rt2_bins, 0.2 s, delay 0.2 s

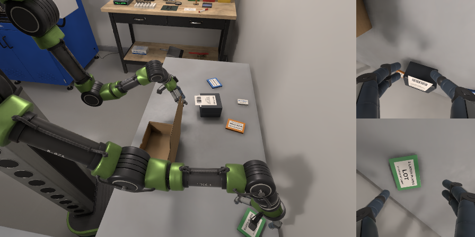R 740 -436 68, 4 10 -99, -61 79 6, 108, tips 0 -63 146, 12 62 147, -12 62 147. L 607 140 91, 53 -31 -79, 18 95 -25, 60, tips 0 39 145, 12 -38 146, -12 -38 146. Base. Camera 450 -555 753, 12 65 -75, 98 -18 0

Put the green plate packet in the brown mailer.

0 128 127 128 127 128 129 36 128 128 128 128 128 128 128 128 128 128 128 128 128 128 128 133 128 128 128 128 128 128 128 128 128 128 128 128
